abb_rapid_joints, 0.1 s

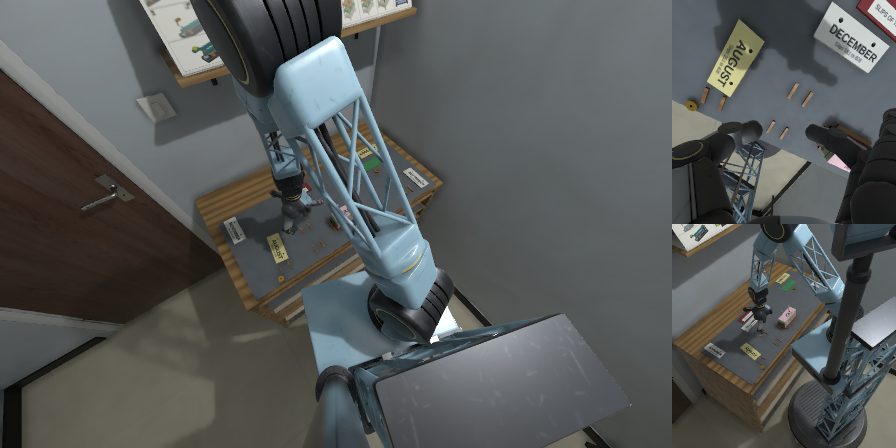R joints -36 32 -14 131 22 19 48, 496 192 946, 0 0 -100, 71 -70 0, 54, tips 0 -40 162, 30 124 157, 0 38 164, -30 122 159. Torso joints 601. Base. Camera 4 184 1736, 48 -14 -87, -28 -96 0
MoveAbsJ [-35.9,31.6,-13.8,131.2,21.6,19.4,48.0], vmax, fine, tool0;
g_MoveTo 54.2;
Set_thumb [0.0,-39.5,162.4];
Set_index [30.3,124.5,157.1];
Set_middle [0.0,38.0,164.3];
Set_ring [-30.3,122.2,159.3];
Set_torso [601.1];
Set_base [0.0,0.0,0.0];

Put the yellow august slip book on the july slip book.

MoveAbsJ [-44.7,35.5,-16.5,129.1,29.2,18.7,63.1], vmax, fine, tool0;
g_MoveTo 54.1;
Set_thumb [0.0,-39.1,162.3];
Set_index [30.3,124.4,157.1];
Set_middle [0.0,37.9,164.4];
Set_ring [-30.3,125.6,155.9];
